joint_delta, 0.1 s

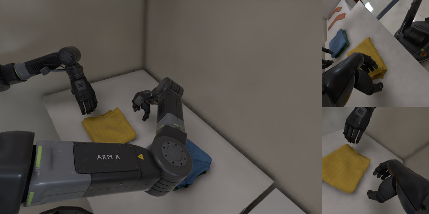R joints 64 25 -72 71 99 -57 -46, 513 -18 108, -7 12 -99, 18 98 11, 46, tips 15 16 124, 21 77 126, 4 78 125, -13 78 122, -28 79 110. L joints 25 37 -28 108 66 -96 -61, 372 200 76, 8 21 -97, 17 96 22, 43, tips 15 -18 124, 21 -76 125, 4 -76 126, -13 -76 121, -28 -78 109. Torso joints 341. Base. Camera 86 -498 682, 58 51 -64, 70 -71 8

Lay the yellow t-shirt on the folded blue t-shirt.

R500500500500500500500499t500501500i500499500m500499500r500500500l500500500 L508489497519498496521502t500501500i500500500m500500500r500499500l500499500 B500500500
